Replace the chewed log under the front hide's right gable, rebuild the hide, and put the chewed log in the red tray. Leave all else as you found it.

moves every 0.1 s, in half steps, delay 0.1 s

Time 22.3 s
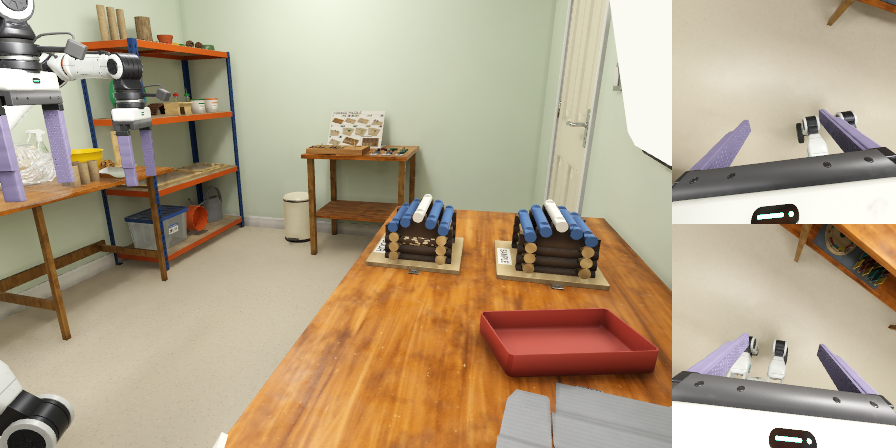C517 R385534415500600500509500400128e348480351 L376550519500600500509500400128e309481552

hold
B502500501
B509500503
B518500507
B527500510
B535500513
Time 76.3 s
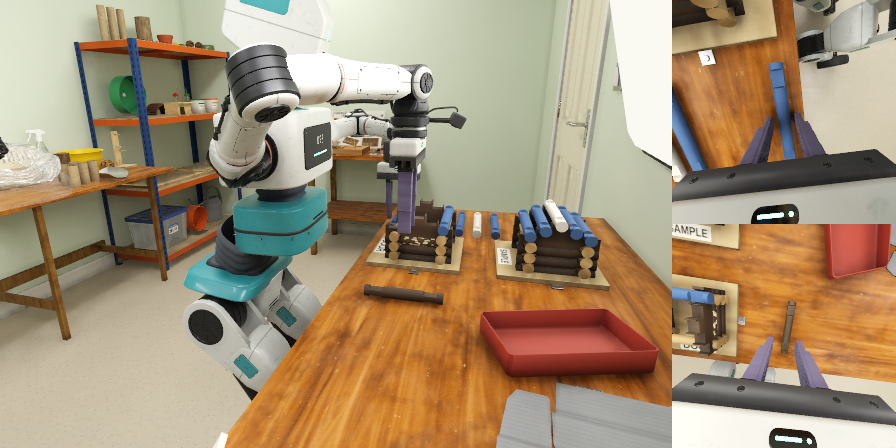C517 R533563452500600500470500405040e476496403 L546595583500600500405500531040e517527652

L506414481e522466486
L511414461e542448472
L517424442e558438455
L523446423
L526464410
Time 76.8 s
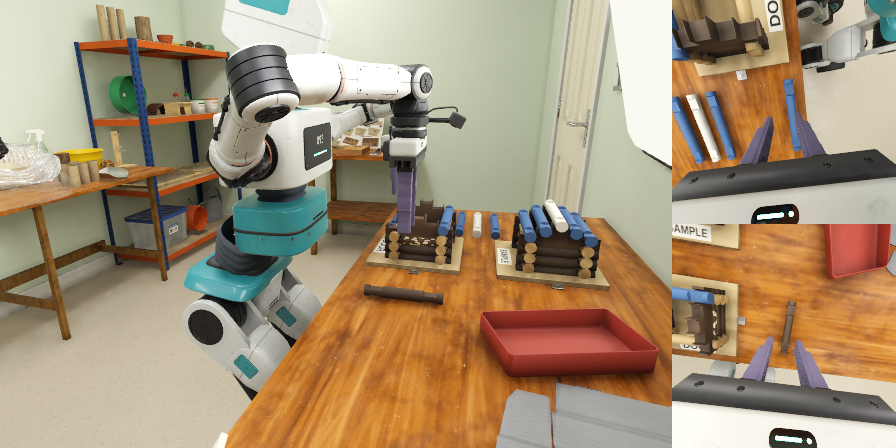C517 R533563452500600500470500405040e476496403 L549573573500600500405500531040e525516646

L527474405
L528478402
L527478403e548458414
L527478405e538460413
L529478404
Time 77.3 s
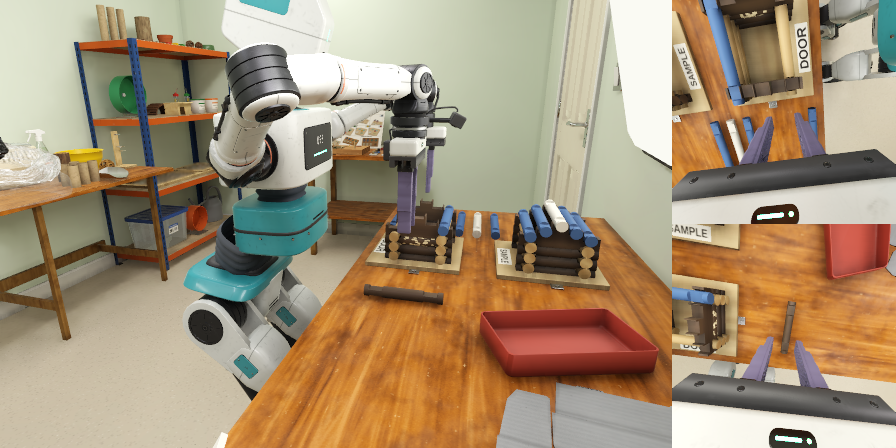C517 R533563452500600500470500405040e476496403 L557566546499600501405499531040e543502622

L529480404
L527478405
L527480405
L527496409e513492412
L526512419e509500421
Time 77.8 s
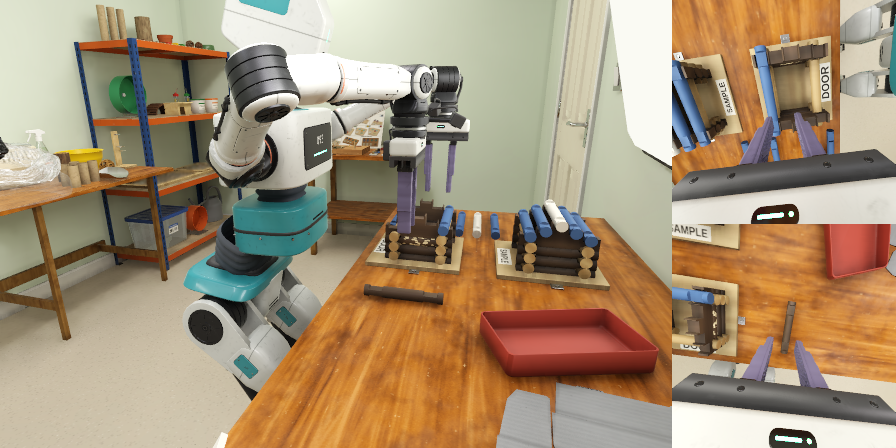C517 R533563452500600500470500405040e476496403 L564561519499600501405499531040e551497595

L516528449
L508536480
L504524498
hold
hold
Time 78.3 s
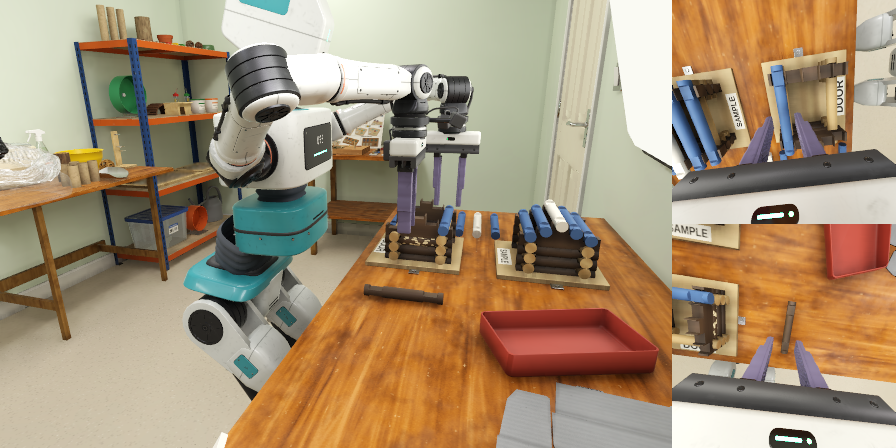C517 R533563452500600500470500405040e476496403 L567567509499600500405499531040e553499583

hold
L502516499
L502534499499500498500
L500542500
L498538501500500500479
L498530501e503508501
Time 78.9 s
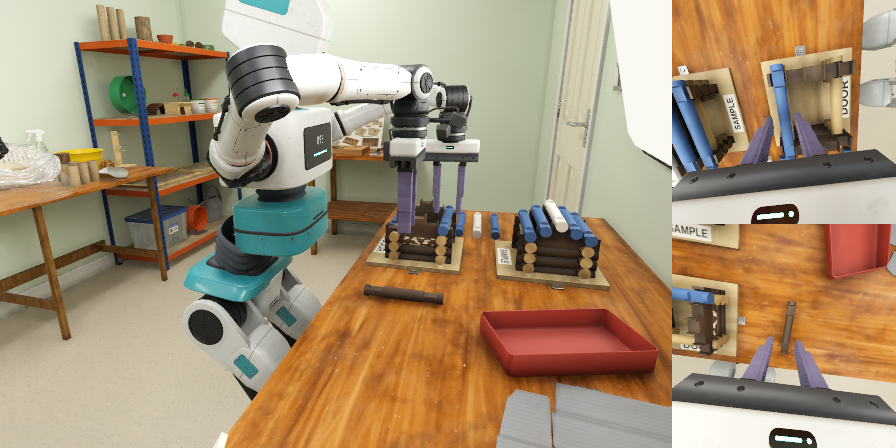C517 R533563452500600500470500405040e476496403 L567573509500600500405500531040e554502583

L500520500
L500508500
hold
hold
L500502500500500500494
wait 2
L500480500
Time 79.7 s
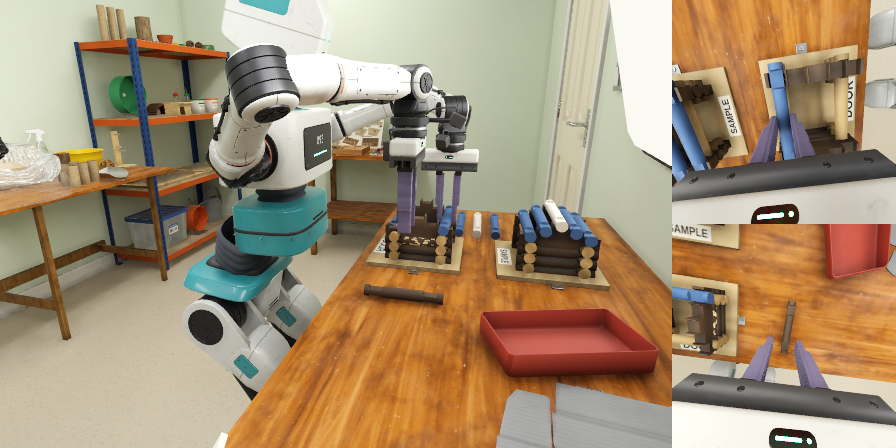C517 R533563452500600500470500405040e476496403 L567577509500600500405500531023e555503583

L501454502
L503424505
R500500504 L503412514e483462511
R507500523 L510434546e484470540
R515500546 L516466579e488490569
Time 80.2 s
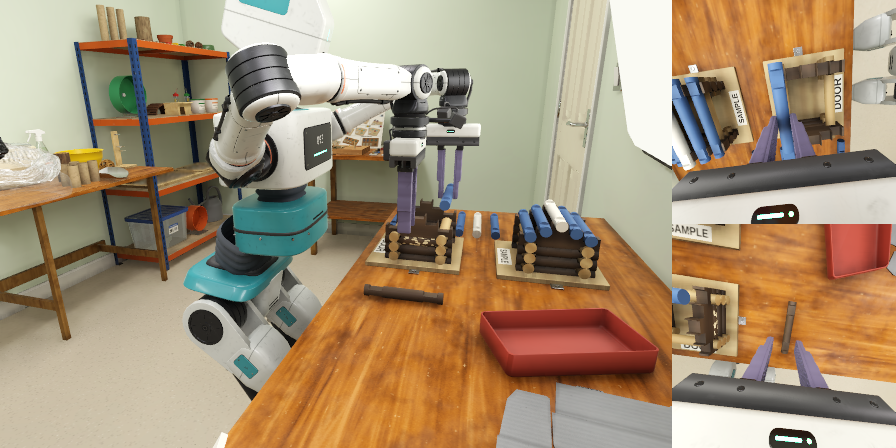C517 R533563453500600500470500405040e476496403 L568561512501600500405501531023e552497585

R522500574 L521494597e490508586
R528500594 L522508599e487516588
R531500599 L522514599e484520582
R532500601 L522514599e479522581
R531500599 L522512599e475522578
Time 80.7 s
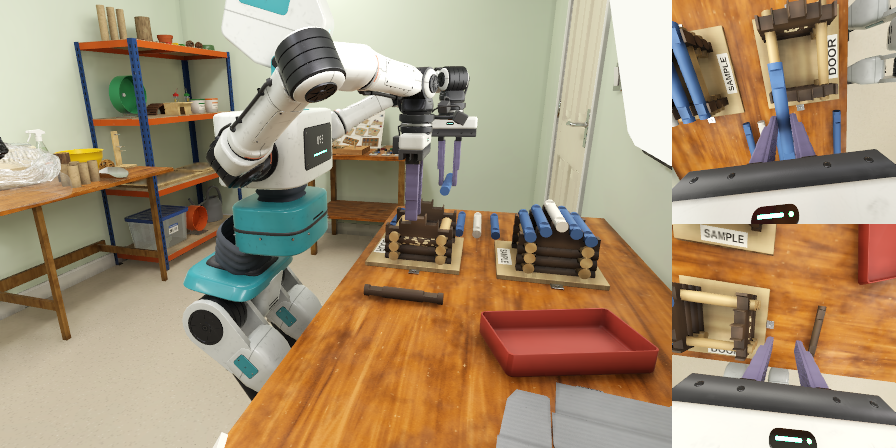C517 R541563475499600500470499405040e491490416 L574561539500600499405500531023e549499607

R528500594 L522514599e472524573
R522500574 L523518596e470528567
R515502551 L521526593e470532560
R508500525 L518550578e473534552
L512574559
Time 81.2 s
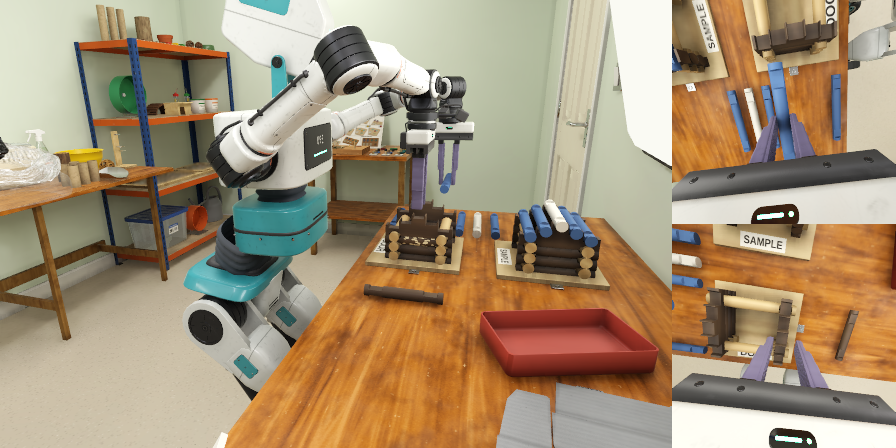C517 R547564496499600500470499405040e505487434 L580567565500600499405500531023e541507628

L508590532
L504596512
L502592504
R500500500 L500580500e504522503
L499558498e503512501
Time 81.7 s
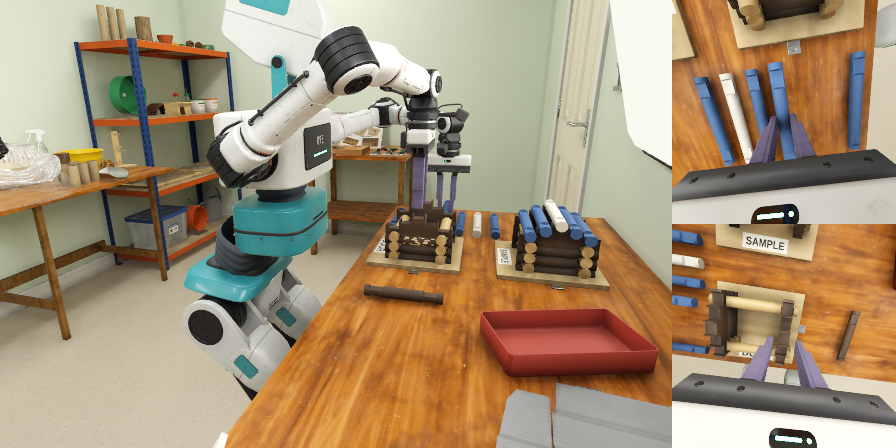C517 R547563496500600500470500405040e505487434 L581592572500600500405500531023e539517634

L500534500499500498517
L500516500
hold
hold
hold
